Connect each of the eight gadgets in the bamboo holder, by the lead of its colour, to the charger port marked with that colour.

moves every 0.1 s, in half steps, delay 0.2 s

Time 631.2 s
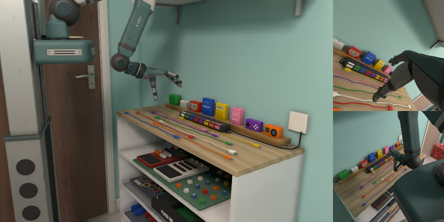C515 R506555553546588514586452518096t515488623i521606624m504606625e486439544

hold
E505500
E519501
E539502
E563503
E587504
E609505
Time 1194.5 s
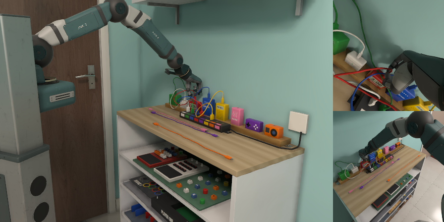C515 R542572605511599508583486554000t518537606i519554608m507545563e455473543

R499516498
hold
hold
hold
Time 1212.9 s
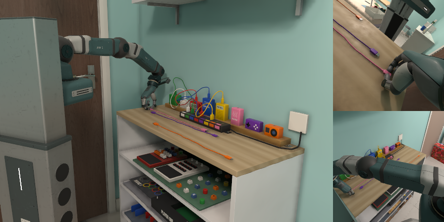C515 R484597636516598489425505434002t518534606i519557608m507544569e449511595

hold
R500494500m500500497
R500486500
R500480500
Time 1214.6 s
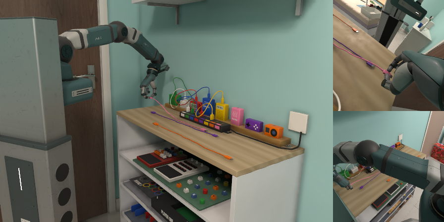C515 R485579634524596488419513443002t518534606i519557608m507545563e448489592

R505480476504532478500
R505482476503532480500
R505484476503532480500
R506488477505532483500
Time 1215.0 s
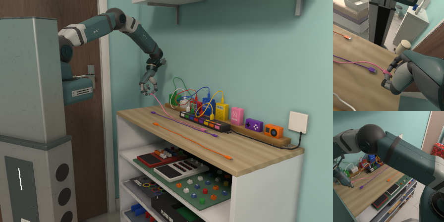C515 R486574628536592483411528463002t518534606i519557608m507545563e447477587

R506488477505532483500
R506488477505532483500
R506488477505532483500
R508490477504534485500
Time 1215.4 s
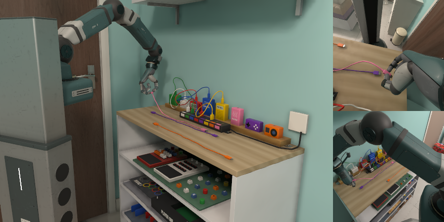C515 R488571623543587477410541487002t518534606i519557608m507545563e446468582

R508490477506534485500
R510492478506534485500
R510492478506534487500
R510494478506534487500
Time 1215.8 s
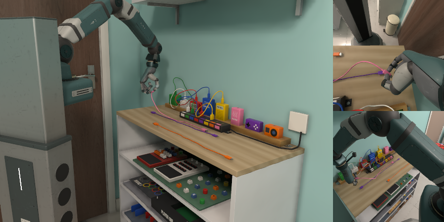C515 R490569618546583469415551511002t518534606i519557608m507545563e445462577

R510494478508534488500
R510494478508534488500
R510494478508534488500
R512494478510534488500
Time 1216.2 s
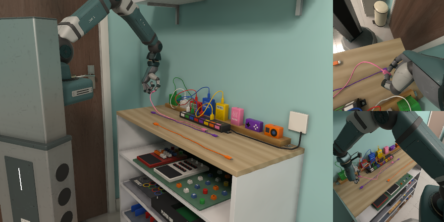C515 R492568613545581461426558535002t518534606i519557608m507545563e445457572

R510496478509534490500
R510496478509534490500
R512496478509534490500
R514496479509536490500
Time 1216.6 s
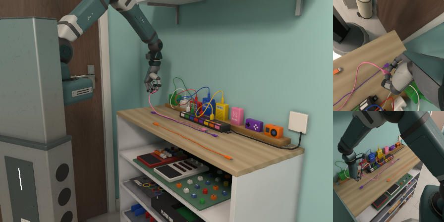C515 R494567608541580455443560556002t518534606i519557608m507545563e444453568

R514498479511536491500
R512498478510534493500
R512498478510534493500
R515498477510534493500
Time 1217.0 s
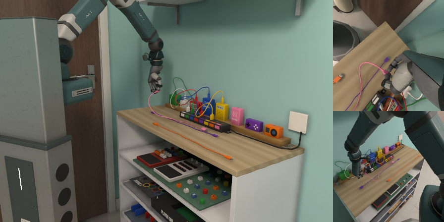C515 R497566603534581452464559573002t518534606i519557608m507545563e444449563

R513498477510534493500
R513498477512536493500
R514498479512536493500
R512500478512534493500
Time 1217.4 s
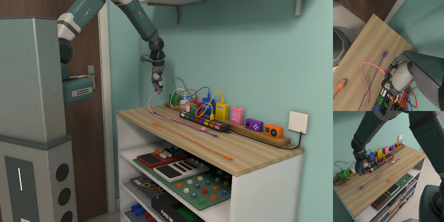C515 R499566599525583451488553584002t518534606i519557608m507545563e443447559

R512500478512534493500
R513498477514534494500
R515498477514534494500
R515498477514534494500
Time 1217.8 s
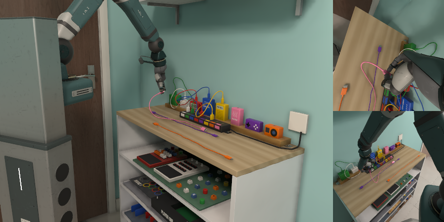C515 R502566594517587453513545588002t518534606i519557608m507545563e443444555

R513500477514534494500
R513500477514532496500
R513498477514532496500
R513498477516534494500
